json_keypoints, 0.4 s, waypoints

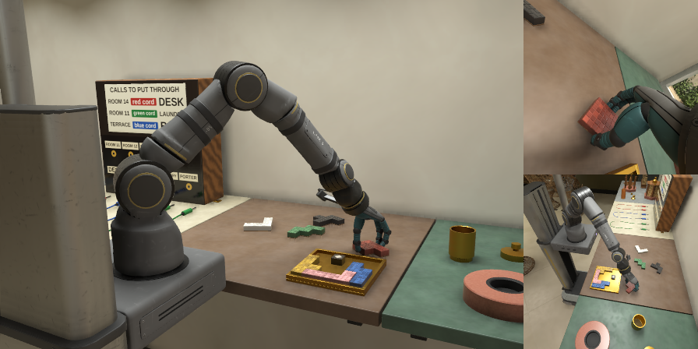R 498 -305 877, 0 0 -100, 80 -60 0, 50, tips 13 6 105, 20 69 106, 5 70 105. Base. Camera -599 -620 1302, 85 48 -21, 48 -88 -3
{"arm": {"points": [498.1, -304.8, 997.0, 469.9, -283.5, 877.0, 526.3, -325.6, 877.0], "thumb": [13.0, 6.5, 104.5], "index": [20.0, 69.0, 105.7], "middle": [5.5, 70.1, 105.3]}, "base": [0.0, 0.0, 0.000]}

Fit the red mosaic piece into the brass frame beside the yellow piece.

{"arm": {"points": [498.2, -303.6, 997.0, 477.5, -289.2, 876.9, 518.7, -319.8, 877.1], "thumb": [13.8, 30.2, 101.5], "index": [19.0, 56.2, 103.9], "middle": [4.7, 56.5, 103.1]}, "base": [0.4, -0.3, -0.001]}
